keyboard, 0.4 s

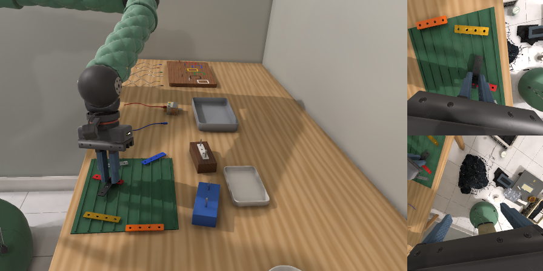R -464 231 584, 0 100 0, -66 0 -75, 110. L -178 467 610, 9 97 -21, -96 15 25, 15. Camera 498, 4 49 87, 100 -8 0

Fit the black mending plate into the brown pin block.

L> d54 r31 w38 k1 q7 j2 x15
